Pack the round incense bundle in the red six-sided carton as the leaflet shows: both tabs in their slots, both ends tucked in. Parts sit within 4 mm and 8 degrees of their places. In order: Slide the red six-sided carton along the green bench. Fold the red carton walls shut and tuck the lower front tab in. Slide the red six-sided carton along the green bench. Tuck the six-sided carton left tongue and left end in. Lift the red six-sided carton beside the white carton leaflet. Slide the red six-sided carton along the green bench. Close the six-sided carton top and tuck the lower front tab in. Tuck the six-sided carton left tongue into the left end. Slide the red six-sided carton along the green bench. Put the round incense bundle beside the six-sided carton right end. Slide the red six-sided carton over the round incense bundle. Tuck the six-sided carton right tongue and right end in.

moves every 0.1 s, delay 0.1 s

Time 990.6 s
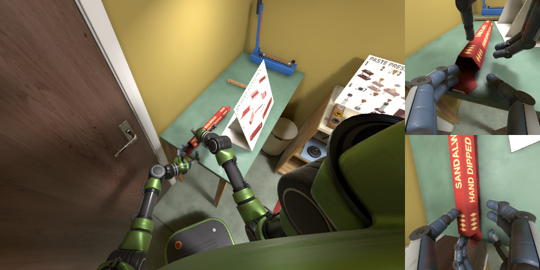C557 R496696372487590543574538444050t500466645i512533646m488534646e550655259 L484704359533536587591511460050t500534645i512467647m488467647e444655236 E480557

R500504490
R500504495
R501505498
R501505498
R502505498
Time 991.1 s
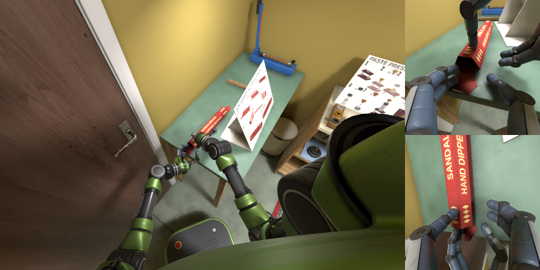C557 R496697368486589543574538444052t500465646i512534647m488534646e552655255 L484704360533536587591511461050t500534645i512467647m488467647e444655236 E480557

hold
R502504498
R503504498t500503500
R503504497
R503503497t500505500
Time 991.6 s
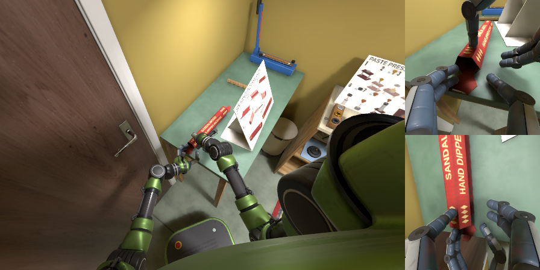C557 R497698367486589543574539445055t500462646i512534647m488534646e552655254 L484704360533536587591511460050t500534645i512467647m488467647e444655236 E480557

hold
R502503498t500507500 Lm500499500
Rt500508499
Rt500509499
Rt500510499
Rt500510499
Rt500511499 Lm500499500
hold
Rt500511499
R503504498
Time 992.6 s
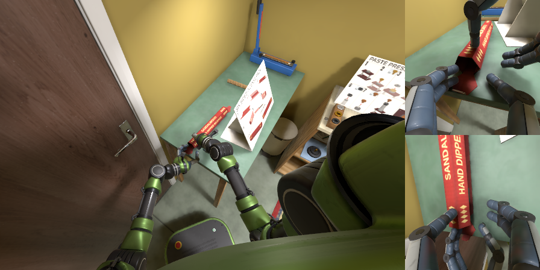C557 R498697367486589543574539445054t500463646i512534647m488534646e553655254 L484704360534536587591511460050t500534645i512467647m488467646e444655236 E480557

R503505497t500511499
R504505496
hold
Rt500511498
hold
hold
